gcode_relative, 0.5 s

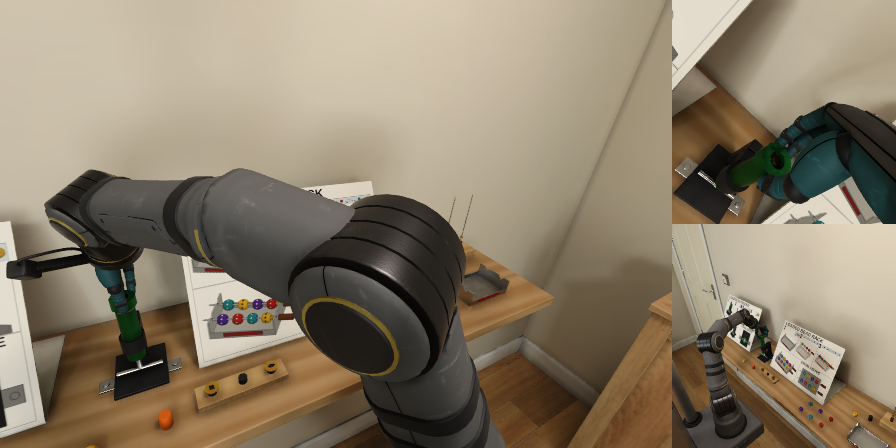R 477 267 169, -1 1 -100, 100 -4 -1, 28, tips 13 18 104, 18 60 105, 3 58 105. Base. Camera -19 202 516, 77 -46 -44, -48 -87 7

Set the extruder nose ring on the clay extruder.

G91 G1 X-1.6 Y0.7 Z0.5 A0.0 B-0.2 C-53.5 S13.2
M100 (thumb) 0.1 -1.6 0.5
M100 (index) -0.2 0.9 0.9
